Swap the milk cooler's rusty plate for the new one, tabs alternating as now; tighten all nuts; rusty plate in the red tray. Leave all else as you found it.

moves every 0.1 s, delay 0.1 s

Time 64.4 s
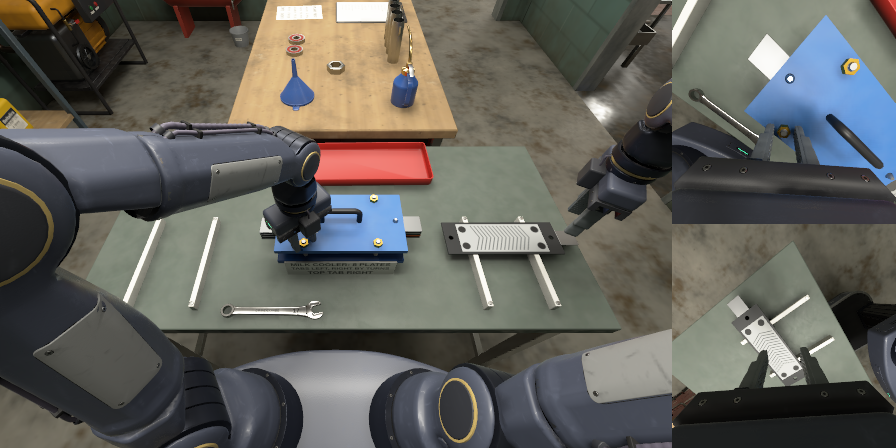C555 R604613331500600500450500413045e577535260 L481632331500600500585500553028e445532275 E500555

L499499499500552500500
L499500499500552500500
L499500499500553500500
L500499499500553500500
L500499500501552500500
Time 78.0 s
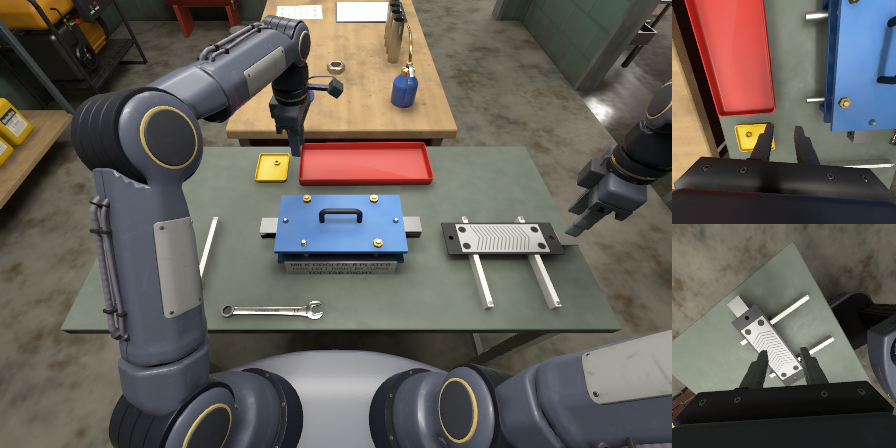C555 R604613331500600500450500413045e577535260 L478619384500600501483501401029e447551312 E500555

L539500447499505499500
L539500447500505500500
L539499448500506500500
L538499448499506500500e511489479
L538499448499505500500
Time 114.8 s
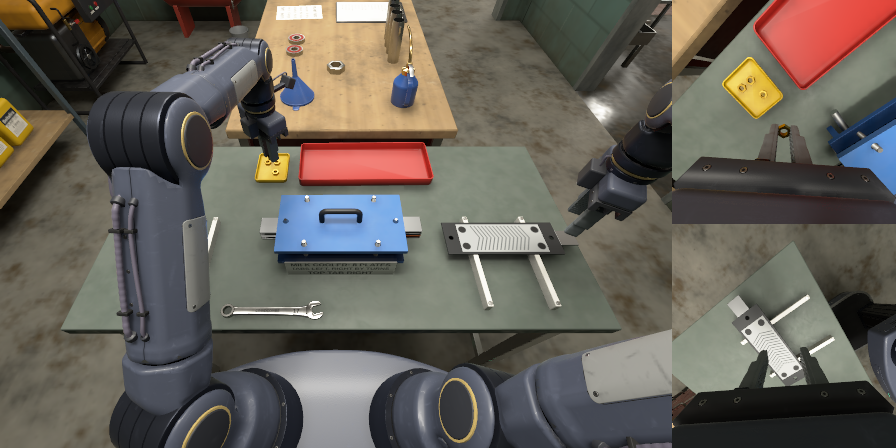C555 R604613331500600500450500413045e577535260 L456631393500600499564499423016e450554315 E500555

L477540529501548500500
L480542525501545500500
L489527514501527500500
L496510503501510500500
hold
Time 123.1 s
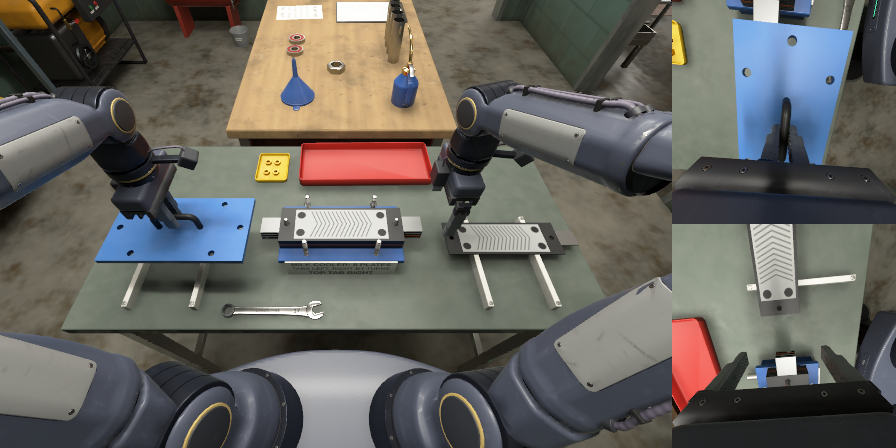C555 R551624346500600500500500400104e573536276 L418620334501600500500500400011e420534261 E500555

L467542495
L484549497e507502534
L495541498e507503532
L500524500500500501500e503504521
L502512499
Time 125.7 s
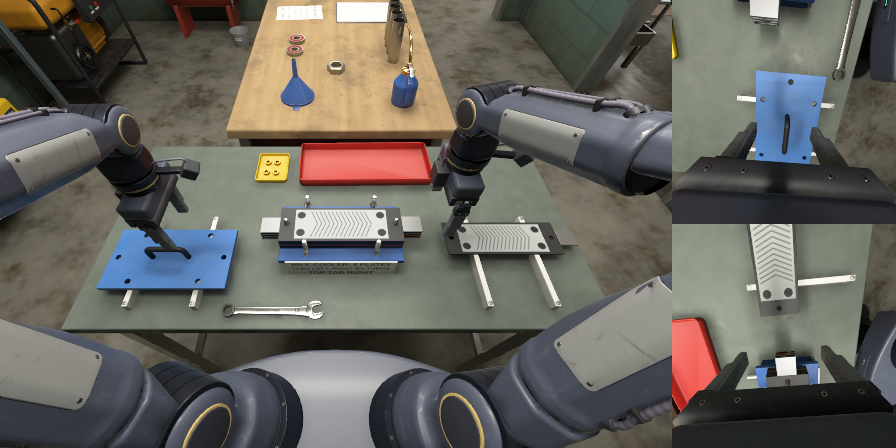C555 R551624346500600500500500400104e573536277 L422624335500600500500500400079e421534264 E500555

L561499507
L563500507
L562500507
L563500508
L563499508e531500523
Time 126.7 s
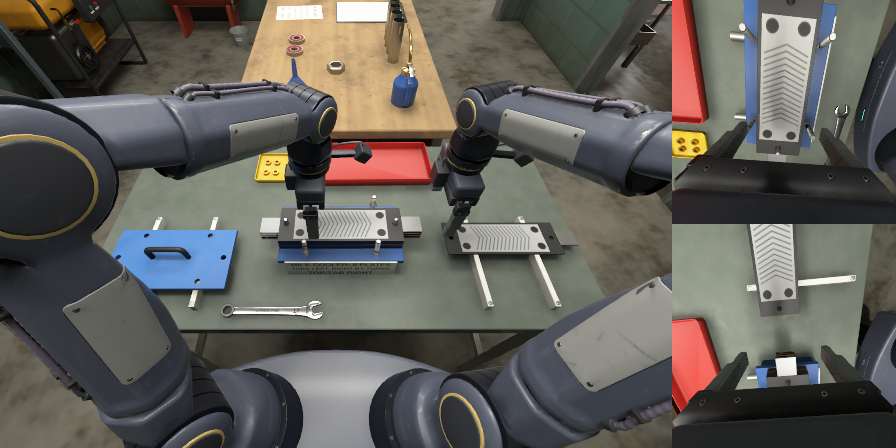C555 R551624346500600500500500400104e572536277 L489625344500600500500500400104e446534284 E500555

L529515503
L509511501
L499506499
hold
hold
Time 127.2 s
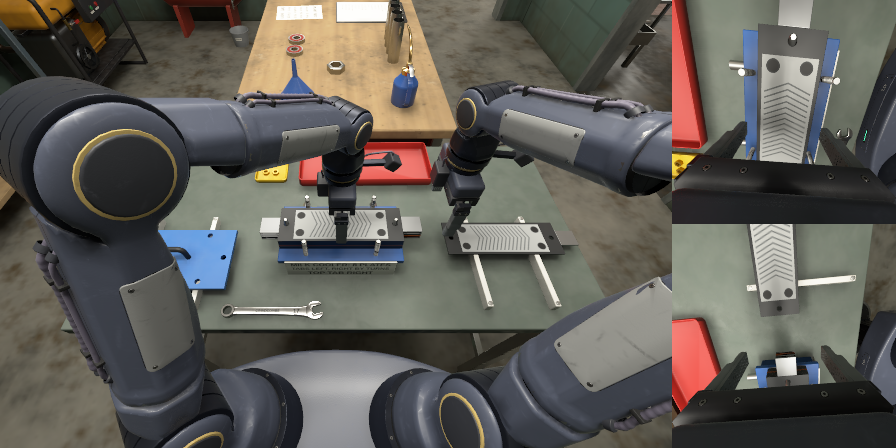C555 R551624346500600500500500400104e572536276 L500631345500600500500500400104e456537291 E500555

hold
hold
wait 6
L500511499
L500521499
L500519499
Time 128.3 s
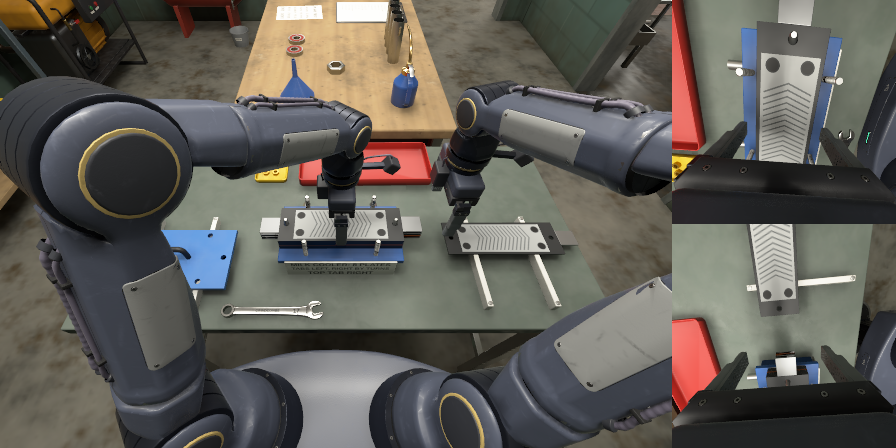C555 R551624346500600500500500400104e572536277 L500634345500600500500500400104e456538291 E500555

L499512499
L499506499
L499502499
hold
L500500499500500500460
L500500499500500500460
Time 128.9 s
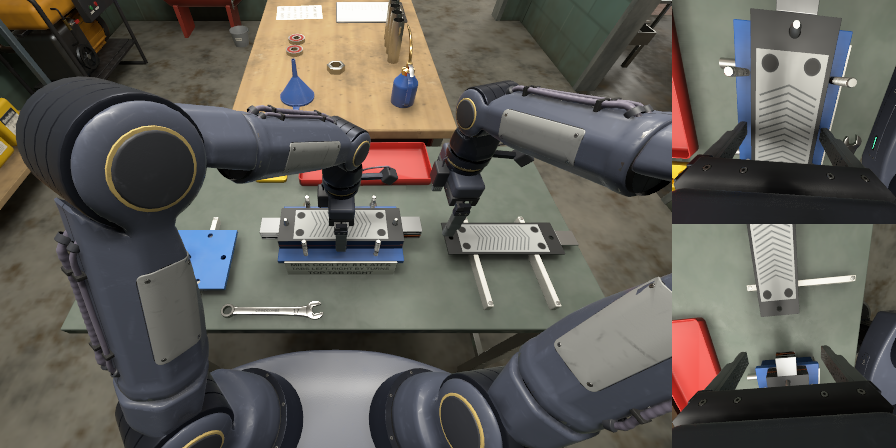C555 R551624346500600500500500400104e572536276 L500639345500600500500500400104e457539294 E500555

L499499499500500500460
L499499499500500500460
L499499499500500500490
L499499499500500500490
L499499499500500500490
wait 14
L498496499
L498491499
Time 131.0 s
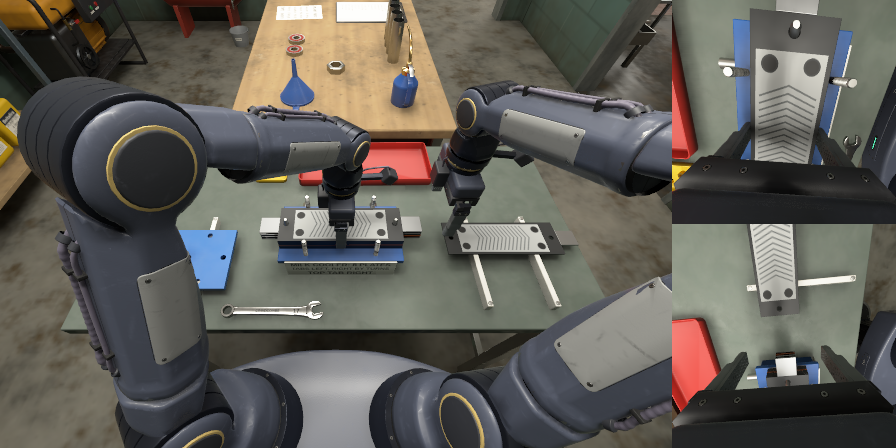C555 R551624346500600500500500400104e572536276 L500639345500600500500500400088e457539294 E500555

L499481499
L499472499
L499468500e495494488
L495469499
L477474498
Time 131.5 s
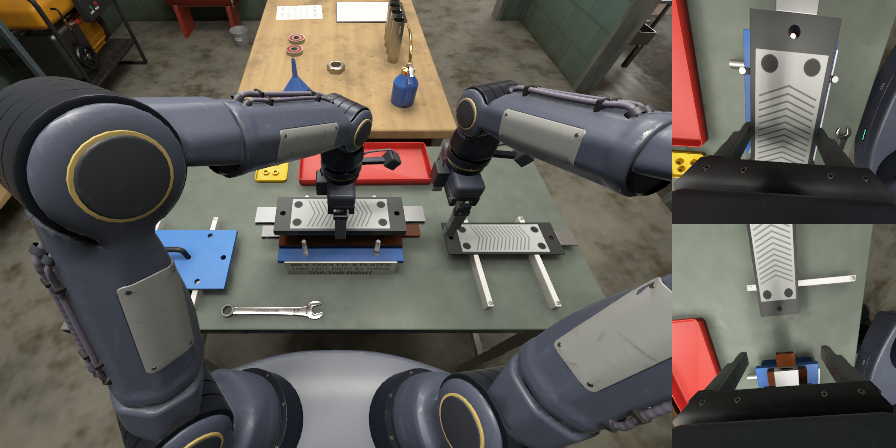C555 R551624346500600500500500400104e572536276 L499628345500600500500500400088e455537290 E500555

L454484497
L440492496
R495499499 L436496496
R473499499e490499507 L436498496
R450500499 L437498496
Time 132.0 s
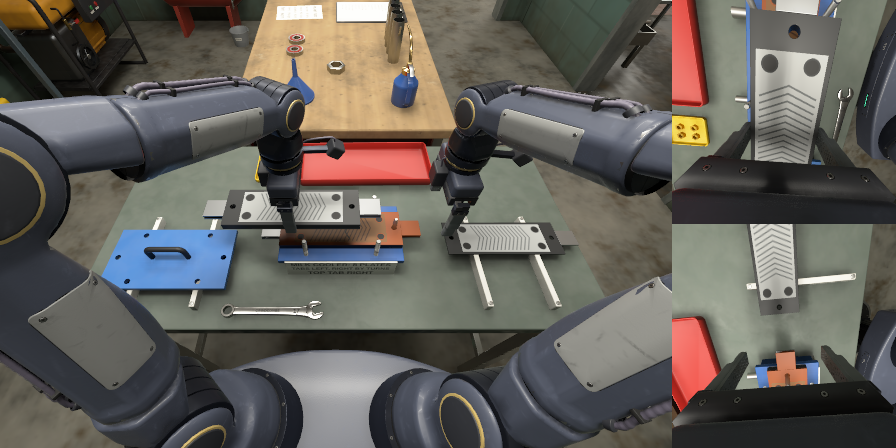C555 R549624346500600500500500400104e572536277 L473622344500600500500500400088e439534281 E500555

R437500499 L435498496
R437499499 L437498496
R437499499501500500500 L436498496
R438501499 L436497496
R443508499 L437497496
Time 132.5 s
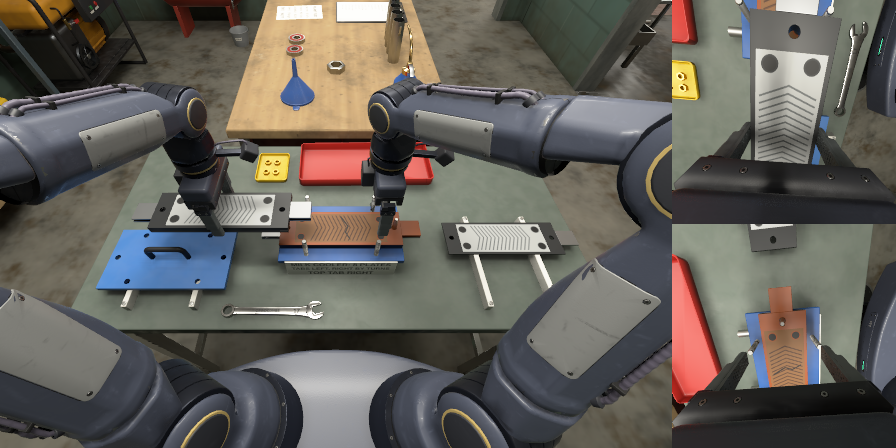C555 R516624346500600500500500400104e562536286 L438622342501600500500500400088e426534271 E500555

R451515499 L436498496
R472522499 L438498496
R492525499 L443497496
R502517499 L464497497
hold
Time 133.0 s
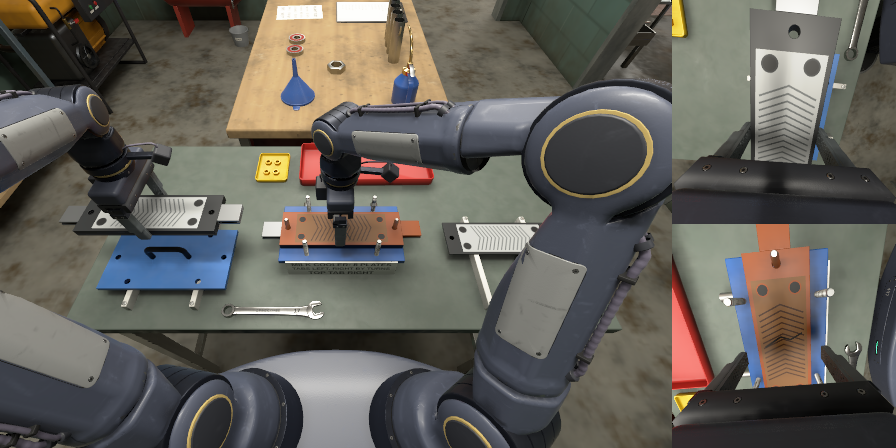C555 R500634346501600500500500400104e549540296 L405622340501600500500500400088e421535269 E500555

R502499499
hold
L501498499
hold
R502499499
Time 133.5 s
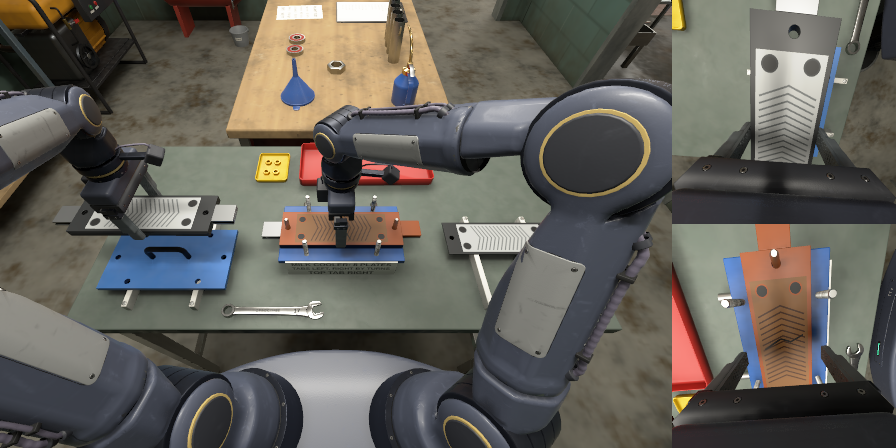C555 R500635346500600500500500400104e549540296 L404623340500600500500500400088e421535269 E500555

R503499499
hold
hold
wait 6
R501506499
R501511499
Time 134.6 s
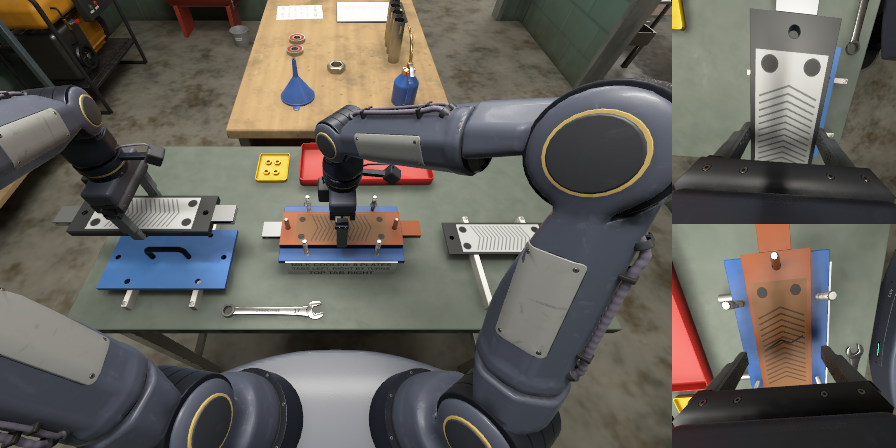C555 R500634346500600500500500400104e550540296 L404623340500600500500500400088e421535269 E500555

R501511499
R501509498
R501506499
R501503499
hold
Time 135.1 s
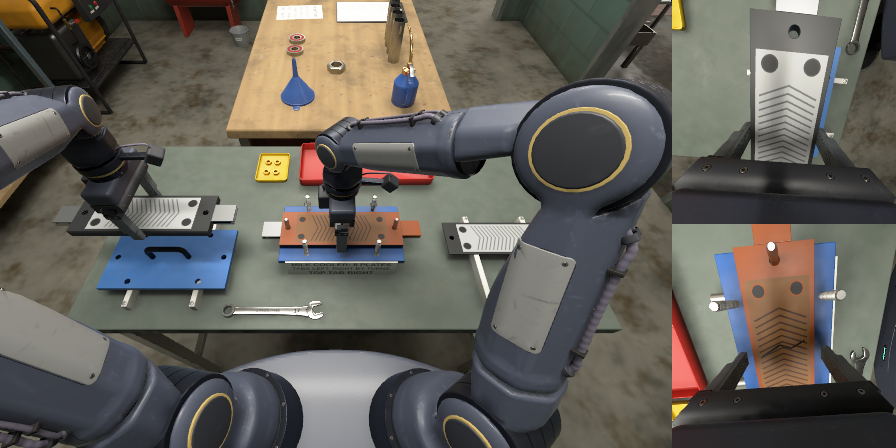C555 R500640346500600500500500400104e549541298 L404623340500600500500500400088e421535269 E500555

R501500499500500500460
R501499500500500500460
R501499499500500500460
R501499499
R501499499500500500460
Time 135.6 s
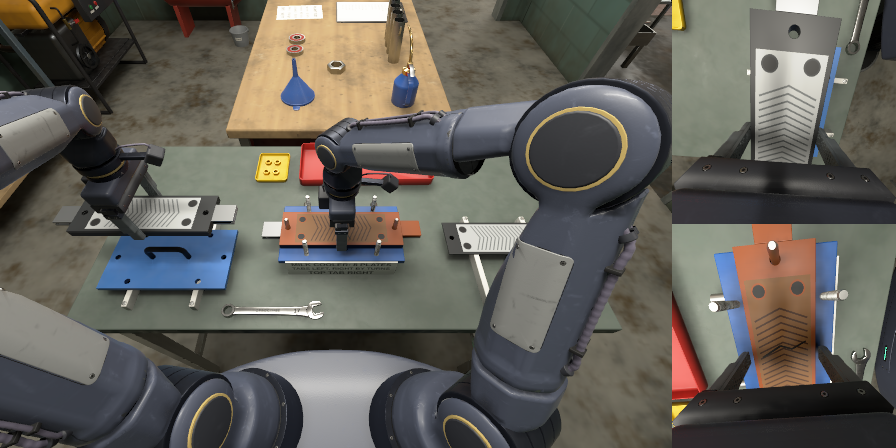C555 R500640346500600500500500400090e548541299 L404623340500600500500500400088e421535269 E500555

R501499499500500500490
R501499499500500500490
R501499499500500500490
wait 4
R501496499
R501492499
R500482499
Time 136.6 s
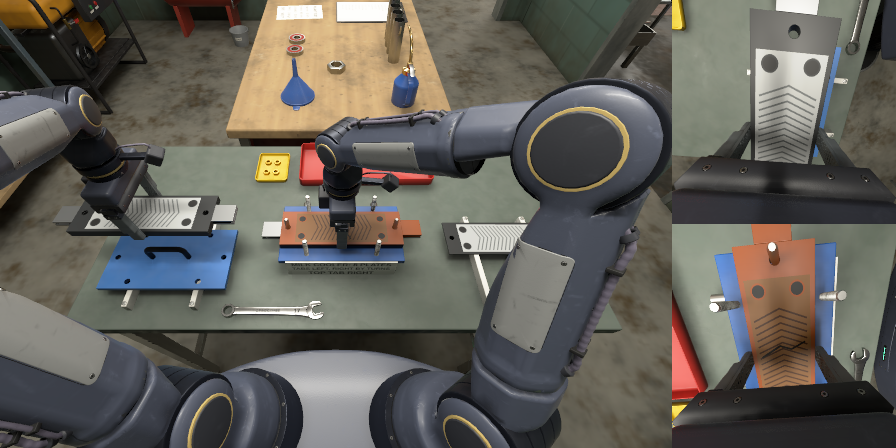C555 R500639346500600500500500400087e549541298 L404623340500600500500500400088e421535269 E500555

R500472499
R501468499 L501497499
R502468503
R506477522
R510486543
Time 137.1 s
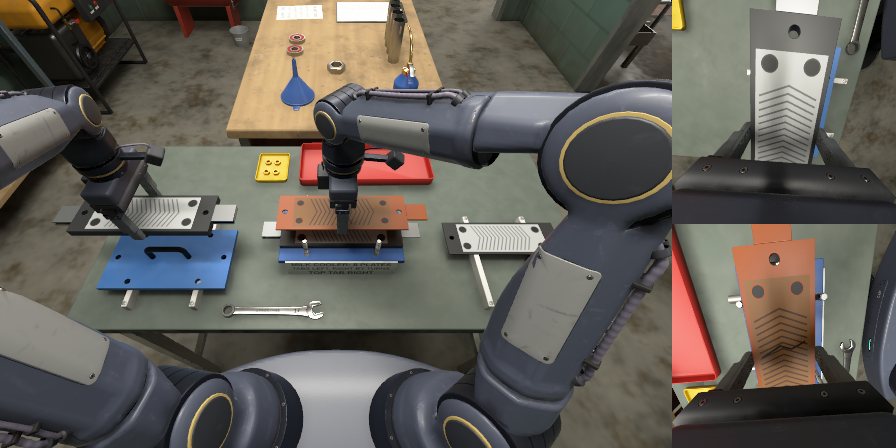C555 R500625348500600500500500400087e551539294 L404622340500600500500500400088e421535269 E500555

R513495554
R514498558
R515499560
R514500559
R514504558
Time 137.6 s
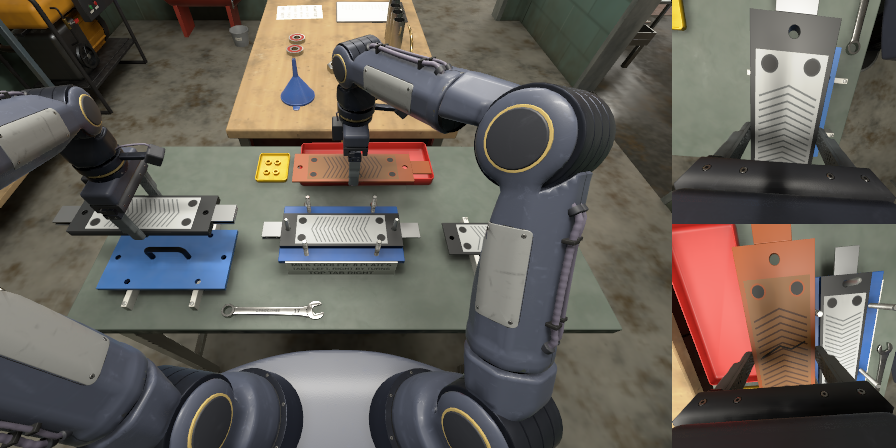C555 R507623378500600499500499400087e547549310 L404622340500600500500500400088e421535269 E500555

R514510558
R512520549
R510528541
R509537534502499500500
R507547527503499501500
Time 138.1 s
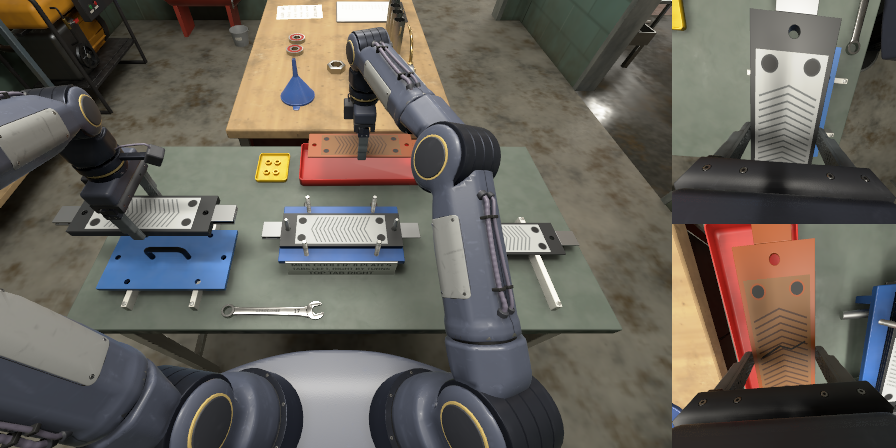C555 R513633405500600499501499400087e538574329 L404622340500600500500500400088e421535269 E500555

R505538518503500501500
R502517507
R500501500
hold
hold
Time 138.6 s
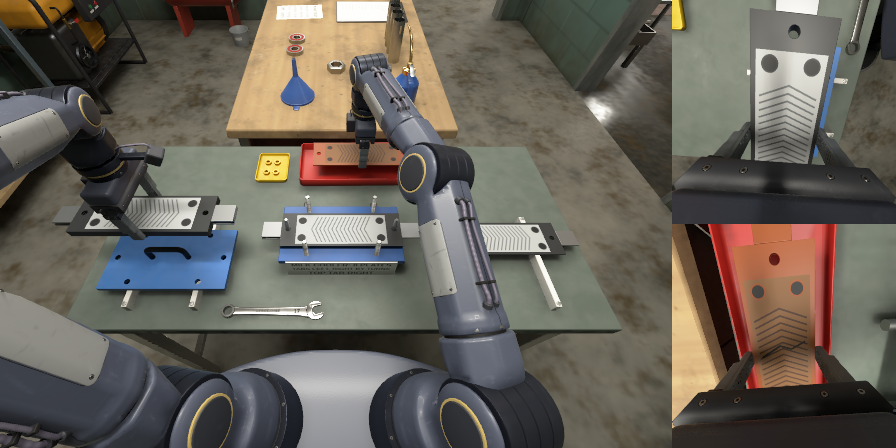C555 R515646412500600502501502400087e536588335 L404622340500600500500500400088e421535269 E500555

hold
hold
hold
R501499497
hold
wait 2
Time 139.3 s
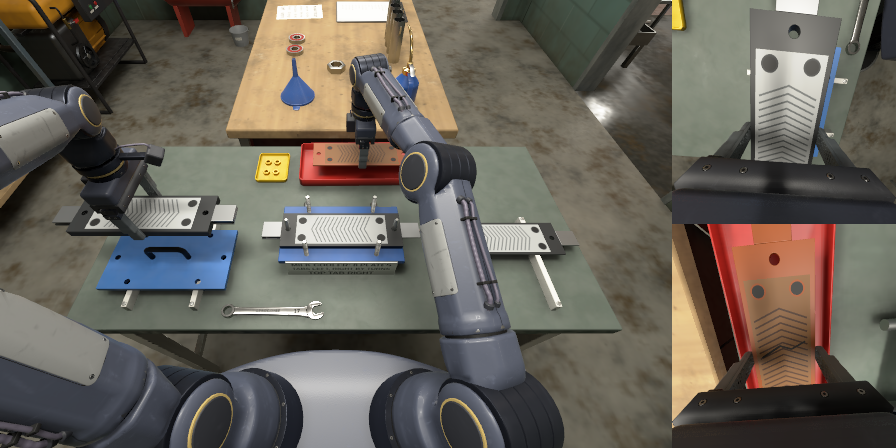C555 R515646412499600502501502400087e537587335 L404622340500600500500500400088e421535269 E500555

R501504499
R501510499499500500500
R501516498
R501518498499500499500
R501516498
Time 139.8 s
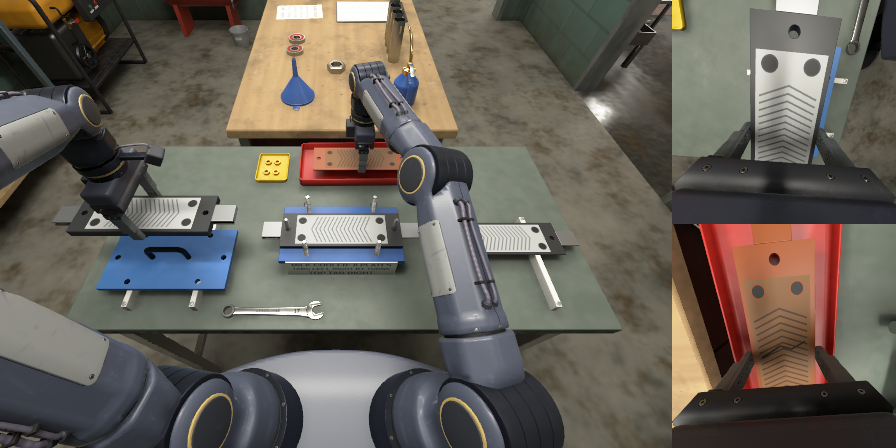C555 R515651412500600501501501400087e536589335 L404622340500600500500500400088e421535269 E500555

R501513499
R502509499
R502506498500500500511
hold
hold
